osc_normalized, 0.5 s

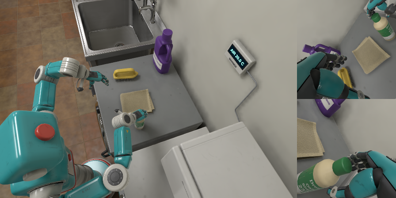R 422 110 156, 16 7 -99, 92 35 17, 47, tips 10 4 82, 14 63 82, 3 59 82, -8 59 81, -19 60 71. L 279 268 265, 0 0 -100, -100 0 0, 63, tips 10 8 81, 14 -69 82, 3 -70 83, -8 -70 80, -19 -69 68. Camera 301 -180 906, 23 43 -87, 94 -34 8

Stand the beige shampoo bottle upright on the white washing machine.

[0.043, 0.056, 0.002, 0.000, 0.000, 0.000, -0.13, 0.000, 0.026, 0.001, 0.000, -0.043, -0.001, 0.000, -0.030, 0.000, 0.000, -0.026, 0.000, 0.006, -0.045, 0.003, 0.000, 0.000, 0.000, 0.000, 0.000, 0.000, -1.00, 0.000, 0.000, 0.000, 0.000, 0.000, 0.000, 0.000, 0.000, 0.000, 0.000, 0.000, 0.000, 0.000, 0.000, 0.000]
